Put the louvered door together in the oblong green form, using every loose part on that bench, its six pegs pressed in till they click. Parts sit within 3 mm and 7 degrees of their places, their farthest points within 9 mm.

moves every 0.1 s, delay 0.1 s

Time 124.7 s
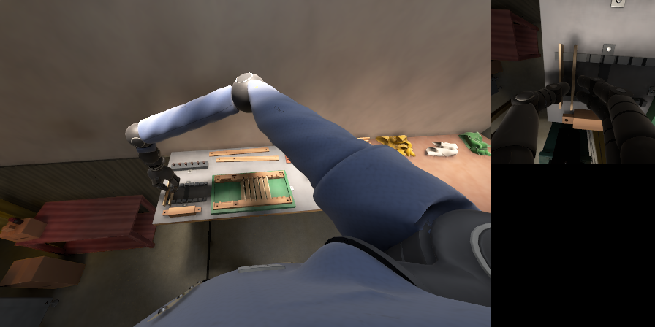C551 R398692364494600500599506509012t500482677i515516678m485516678e504568379 E485550

hold
hold
R500504499
R500510499
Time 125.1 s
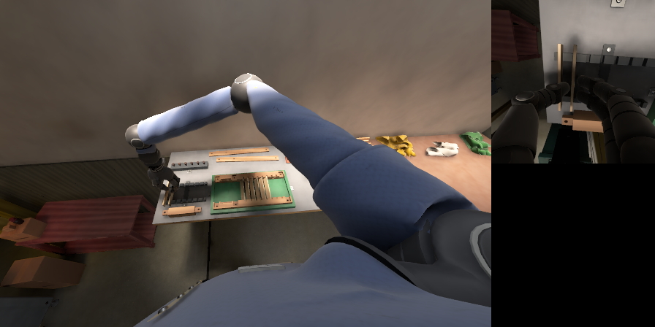C551 R398692364494600500599506509012t500482677i515516678m485516678e502568379 E485550

R500512499
R499509499e497504498
R499508498
R499507498
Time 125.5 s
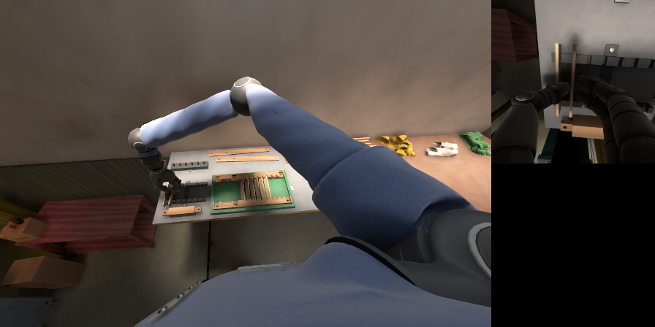C551 R398697364494600500599506509012t500482677i515516678m485516678e502570378 E485550

hold
R500500499
R500499499
hold
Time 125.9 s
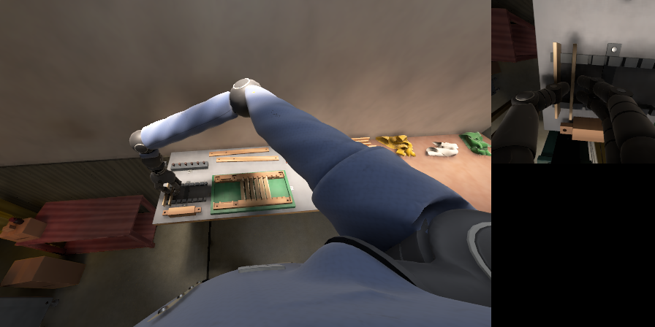C551 R398699364494600500599506509012t500482677i515516678m485516678e502571378 E485550

hold
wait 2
R500500499
hold
hold
